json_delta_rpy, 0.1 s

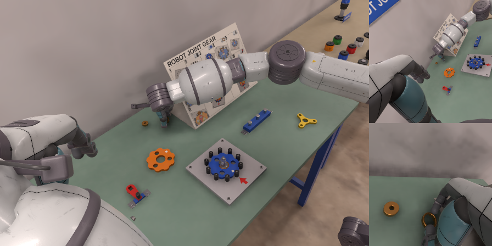R 980 14 7, 0 -1 -100, 50 -87 1, 15, tips 24 32 133, 26 82 135, 9 54 93. L 669 560 479, 0 0 -100, -61 79 0, 119, tips 21 14 152, 30 -130 154, 6 -130 154. Base. Camera 380 644 820, 45 -56 -70, -83 -55 -9

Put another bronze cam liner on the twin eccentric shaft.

{"right": {"position": {"x": 0.7, "y": 4.0, "z": 5.3}, "grip": 0.00, "thumb": {"thumb_x": 0.1, "thumb_y": 1.0, "thumb_z": -0.3}}}
